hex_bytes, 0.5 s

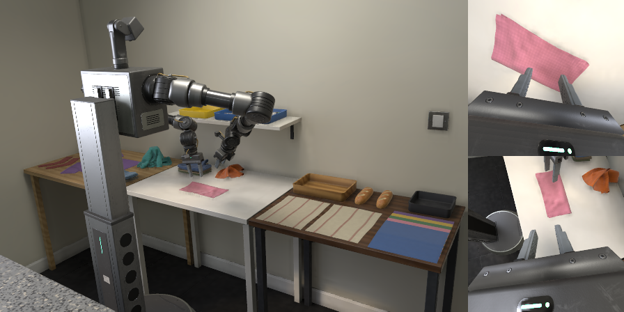R -103 619 1959, -34 77 54, 63 -24 74, 36. L -249 749 2191, 12 99 3, -92 10 38, 53. Base. Camera 1645, -2 29 96, 100 6 0

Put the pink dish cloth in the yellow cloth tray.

7F58116B988094A8A6AD578D71388477786EA6B842800800800
